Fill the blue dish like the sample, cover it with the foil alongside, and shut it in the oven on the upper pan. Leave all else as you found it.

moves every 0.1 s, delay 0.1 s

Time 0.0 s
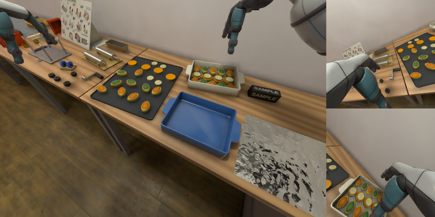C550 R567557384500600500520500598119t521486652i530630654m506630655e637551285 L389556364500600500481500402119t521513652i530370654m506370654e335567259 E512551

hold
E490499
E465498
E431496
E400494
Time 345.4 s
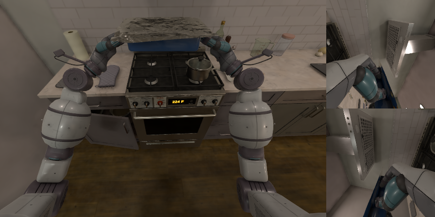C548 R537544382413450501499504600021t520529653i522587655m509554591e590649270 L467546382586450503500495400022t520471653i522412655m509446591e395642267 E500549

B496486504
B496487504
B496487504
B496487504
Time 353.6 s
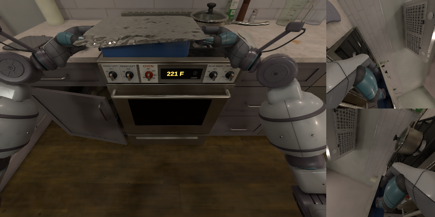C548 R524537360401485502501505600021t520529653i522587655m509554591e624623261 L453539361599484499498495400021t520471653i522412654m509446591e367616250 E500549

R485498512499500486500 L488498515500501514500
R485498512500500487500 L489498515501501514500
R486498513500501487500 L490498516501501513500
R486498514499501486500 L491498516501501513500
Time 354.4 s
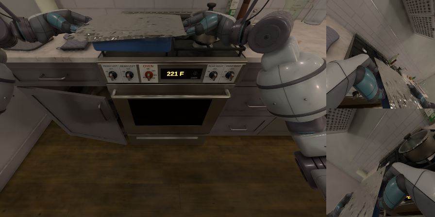C548 R514538371403523502503505600021t519529652i522587655m509554591e626604283 L442540375597522495496495400021t519471653i522412655m509446591e358596263 E500549

R486498515500500486500 L495499517501501514500
R485499515499501487500 L495499518501502513500
R482500519499501490500 L493500523501502511500t502497500i500502500
R479502524500501493500t503503501i500499500 L490502528501502508500
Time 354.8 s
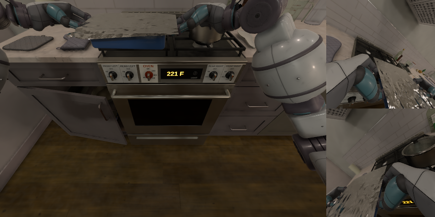C548 R510539378409541502505505600021t518529652i522587655m509554591e623594294 L438541382591540493494495400021t519471653i522412655m509446591e357587272 E500549

R476504529500501496500 L487504534
R474505533500502498500 L485505538501502501500
R473505534 L484505540
R473505534500502500500 L484505540500502501500
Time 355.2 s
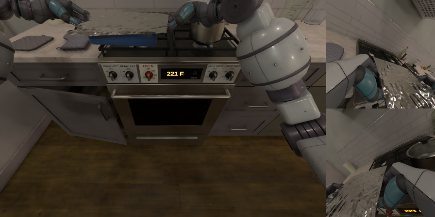C548 R503541391412547504508506600020t516530653i522587655m509554591e614590303 L430543396589546491493495400020t518469653i522411655m509446591e362582282 E500549

R473504534e472494519 L485505539500502501500
R474505533501502500500 L485505539501502501500
R475506533501502500500 L486506538501502501500
R476508532 L488509537
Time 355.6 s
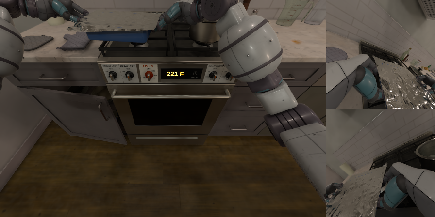C548 R494544405412547506510506599020t516530653i522588655m509554591e603588310 L421545413588546489490495401020t518469653i522411655m509446591e370577294 E500549

R482514528500501500500 L494514532501501500500
R489519522 L500519525
R494521514 L505521516500501501500
R496518507 L507520509
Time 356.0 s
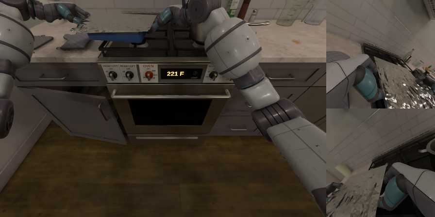C548 R488550418412548507511506599020t516530653i522588655m509554591e595588314 L415552426588545488489495401020t518469653i522411655m509446591e379571303 E500549

R495515502 L506516503
R495512499 L506513500
R495510498 L506510499
R495508498e500504498 L506510499e500505498
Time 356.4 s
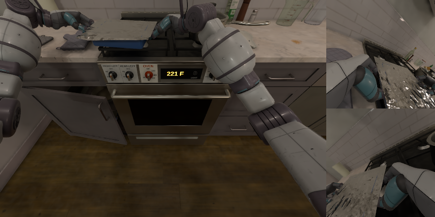C548 R488558421412547508512506599020t516530653i522588655m509554591e594592312 L415559429588546488489495401020t518469653i522411655m509446591e381572304 E500549

R496509499e500503498 L506510500e499505498
R497511499500500500500e500505497 L505510500e500505498
L503508500
R499504500t501497500i500501500m499500502 L501505500t501504500i500499500m500500502
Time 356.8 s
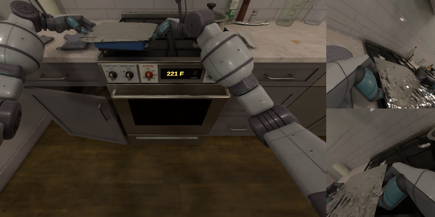C548 R487561421412547508512505599018t520532653i522587655m509554591e594593312 L417563429588546487488495401018t520468653i522413655m509446591e381574304 E500549

Rt501496500i500502500 Li500498500
Ri500503500m500500501
R501501499t501497500 L499501500i500498500
R507500497 L492500500
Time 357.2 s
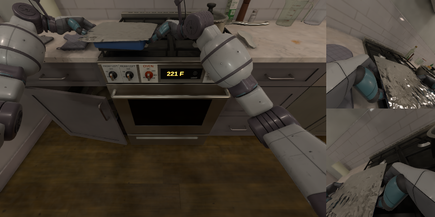C548 R487562420412547508512505599022t521528653i523588654m508554593e594594312 L417564429588546487488495401022t521472653i522412654m509446593e381575304 E500549

R516498494t500499500 L484498498
R522496491i500499500 L479496497501500500500i500501500
R523495488t500501500 L477496496
R522494483 L478497496
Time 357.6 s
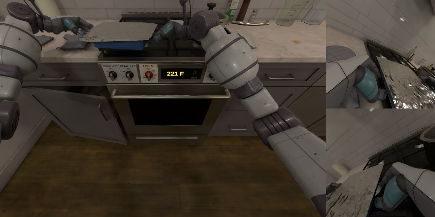C548 R492561418412547508512505599024t522527653i522589654m509554593e598595309 L411563428588546487488496401023t521472653i522411655m509446593e379573304 E500549

R520494477500500500500 L481497496
R518492465501501499500e528502482 L489498497
R518491456503501496500 L496498499
R523494455506503492500
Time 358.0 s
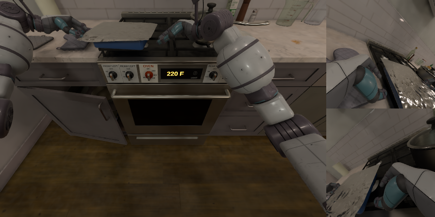C548 R501559408412548509513505599023t522528653i523588654m509554593e608596303 L404562427588546488488496401023t521472653i522412655m509446593e378571303 E500549

R528499461508505488500
R529503467510506486500
R528504471510506486500
R528505473510506486500
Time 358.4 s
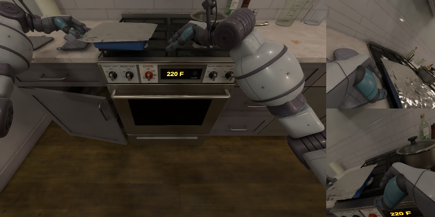C548 R512558392422558521520491598023t522528653i523588654m509554593e622596293 L404562427588546487488496401023t521472653i522412655m509446593e378570303 E500549

R528504474511506486500
R528505473511506485500
R528505473510507485500e528492475
R528505473510507486500e527491475
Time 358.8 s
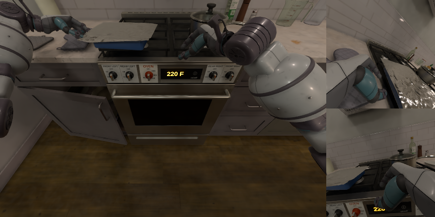C548 R524561381437568538525471592023t522528653i523588654m509554593e634595283 L404562427588546487488496401023t521472653i522412655m509446593e378570303 E500549

R528505474510507486500e526492473
R527507474510506486500
R526505475510506486500
R523505478509506488500
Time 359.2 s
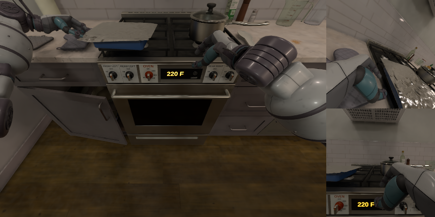C548 R537563371456571555526452584023t522528653i523588654m509554593e645592271 L404562427588546487488496401023t521472653i522412655m509446593e378570303 E500549

R518504483507505491500
R509503491503502495500
R503501498
R500501501500500499500
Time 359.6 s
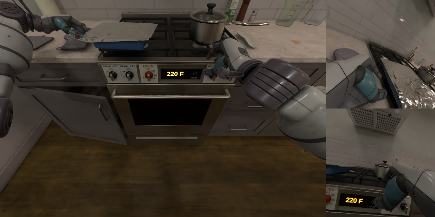C548 R545564364469570564525441577023t522528653i523588654m509554593e651590263 L404562427588546487488496401023t521472653i522412655m509446593e378570303 E500549

hold
hold
hold
Rt500495501i500506502m499500505
Rt499483502i502518503m498505525
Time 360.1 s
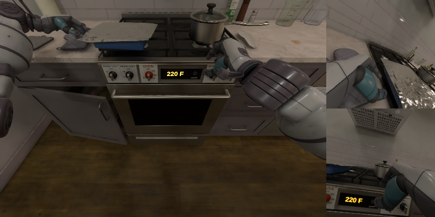C548 R545565364470570564524440577023t522528653i523589655m509554593e651590263 L404562427588546487488496401023t521472653i522412655m509446593e378570303 E500549

Rt500469501i505528501m498531551
Rt500466498i507529498m500558552
Rt500476496i506520497m502567531
Rt500488497i506512497m502539509
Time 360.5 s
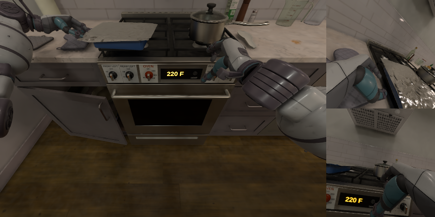C548 R545565364470570564524440577095t521494654i529622656m507597652e651590263 L404562427588546487488496401023t521472653i522412655m509446593e378570303 E500549

Rm501522500
hold
R501502500t500501501i501496501m500497500
R506514500503501497500t500505501i501492501m500489500e505501489
